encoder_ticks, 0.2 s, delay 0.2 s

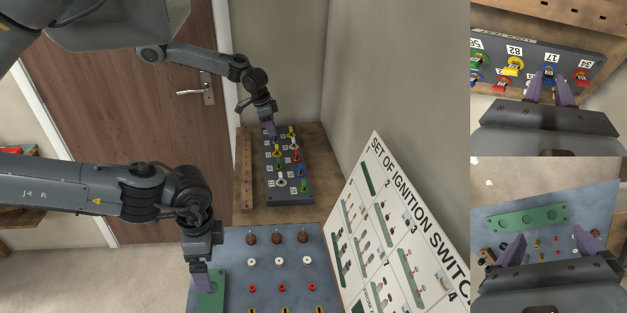R joints -58 16 -7 128 -6 -69 22, 90 -236 108, 0 0 -100, 0 100 0, 94. L joints -32 22 7 105 -35 -52 40, 270 351 54, 24 0 -97, 1 100 0, 28. Torso joints 681. Base. Camera 211 -603 652, -8 80 -59, 99 2 -10
1392,2225,1965,3502,1985,1266,2300,94,1679,2302,2124,3241,1654,1454,2506,28,681,0,0,2048

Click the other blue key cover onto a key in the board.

1392,2225,1965,3502,1985,1267,2300,94,1683,2302,2122,3231,1659,1459,2503,0,681,0,0,2048
